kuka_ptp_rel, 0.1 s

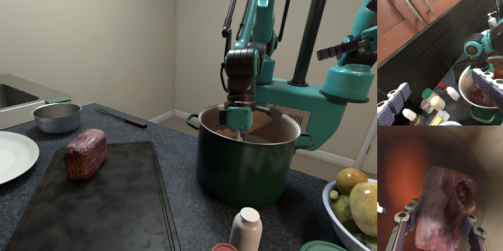R joints -12 48 140 8 78 88, 634 -9 55, 16 18 -97, 96 22 20, 59. L joints 16 2 145 77 48 74, 536 134 356, 84 -51 -17, -53 -74 -41, 116. Torso joints 283. Camera 1096 124 382, -77 -48 -42, -54 84 5

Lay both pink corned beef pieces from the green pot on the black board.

R: GRIP(48.5)
